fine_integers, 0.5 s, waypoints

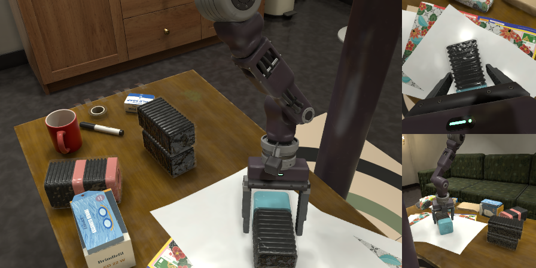R 228 240 59, 7 32 -95, 98 -20 0, 94. Camera 426 722 720, -9 -77 -64, -99 13 -2
22840,23954,5878,-22539,-18399,-3772,9407

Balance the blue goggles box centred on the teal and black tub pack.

24633,23622,13626,-22174,-18877,-3704,9407
